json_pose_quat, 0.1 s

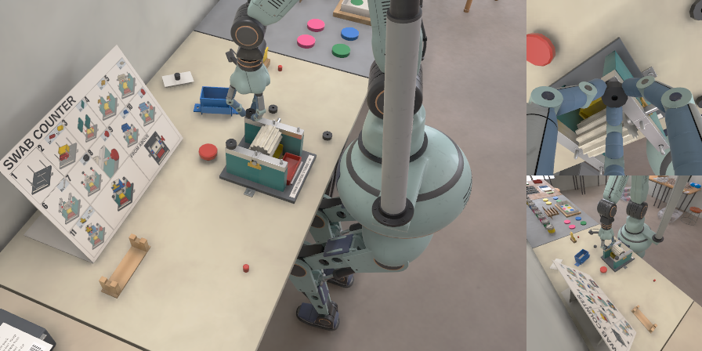R 288 59 121, -1 0 -100, -90 -44 1, 19, tips 0 -18 146, 15 9 146, -15 9 146. Base. Camera -91 933 1013, 23 -60 -77, -92 -38 2
{"arm": {"position": [0.288, 0.059, 0.121], "rotation": [0.003, 0.848, -0.529, -0.001], "gripper": 0.019, "thumb": [0.000, -0.018, 0.146], "index": [0.015, 0.009, 0.146], "middle": [-0.015, 0.009, 0.146]}, "base": [0.000, 0.000, 0.000]}

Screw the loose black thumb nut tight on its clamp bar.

{"arm": {"position": [0.288, 0.058, 0.122], "rotation": [0.004, 0.901, -0.434, -0.001], "gripper": 0.022, "thumb": [0.000, -0.020, 0.146], "index": [0.017, 0.010, 0.146], "middle": [-0.017, 0.010, 0.146]}}
